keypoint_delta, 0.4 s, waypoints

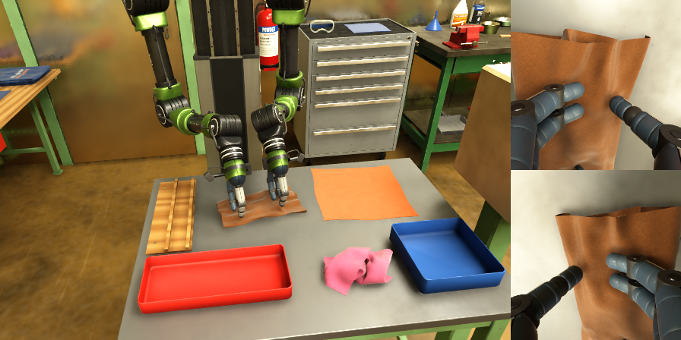R -73 679 853, 5 99 -16, -27 17 95, 24, tips 0 -22 145, 12 19 146, -12 21 147. L 46 678 895, 5 99 -16, 28 -16 -95, 25, tips 0 22 145, 12 -20 147, -12 -19 146. Base. Camera 1560, -2 54 84, 100 4 0

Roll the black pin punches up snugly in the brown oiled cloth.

R495501518500501499497501508t500500500i500504501m500500500 L494502520501500500499500509t500500500i500499499m500496501 B500500500
